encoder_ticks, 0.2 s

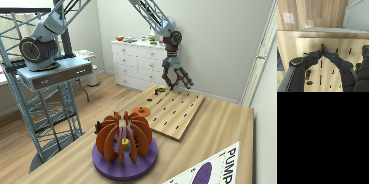R joints -35 45 19 93 -24 43 57, 570 538 62, 8 1 -100, 99 15 8, 1, tips 0 -12 176, 30 115 164, 0 11 178, -30 115 165. Torso joints 507. Camera 1031 -282 475, -60 66 -46, 74 67 -1
1653,2556,2260,3106,1773,2534,2698,1,0,-12,176,30,115,164,0,11,178,-30,115,165,507

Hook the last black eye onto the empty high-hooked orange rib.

1675,2520,2262,3138,1785,2536,2692,0,0,-7,174,30,107,169,0,4,175,-30,107,170,507
